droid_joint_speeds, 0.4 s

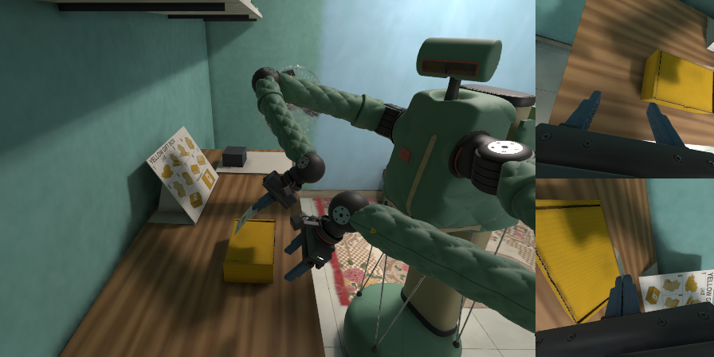R joints 109 22 -111 120 55 -93 30, 730 13 182, 71 -25 -66, 62 -22 75, 0. L joints 78 68 -75 126 73 -63 44, 714 266 169, 49 -32 -81, -33 -93 17, 70. Torso joints 583. Base. Camera 939 815 689, -26 -86 -44, -96 29 0

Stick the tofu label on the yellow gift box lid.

[-0.06, -0.03, -0.04, -0.02, -0.07, -0.02, 0.05, 1.00, 0.00, 0.00, 0.00, 0.00, 0.00, 0.00, 0.00, 0.36, 0.000, 0.000, 0.000, 0.000]
